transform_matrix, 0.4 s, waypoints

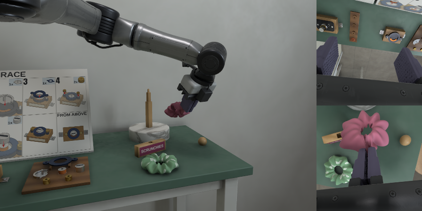R 342 -644 155, 53 18 -83, 29 -96 -2, 2. L 446 87 332, 0 0 -100, 0 -100 0, 94. Camera -355 -331 298, 94 -30 -18, -30 -95 -1
right matrix: 0.797 0.286 0.531 0.342 0.225 -0.958 0.177 -0.644 0.560 -0.022 -0.828 0.155; gripper: 0.002
left matrix: 1.000 0.000 0.000 0.446 0.000 -1.000 0.000 0.087 0.000 0.000 -1.000 0.332; gripper: 0.094

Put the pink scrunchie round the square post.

right matrix: 0.567 0.397 0.721 0.482 0.237 -0.918 0.319 -0.600 0.789 -0.010 -0.615 0.236; gripper: 0.000
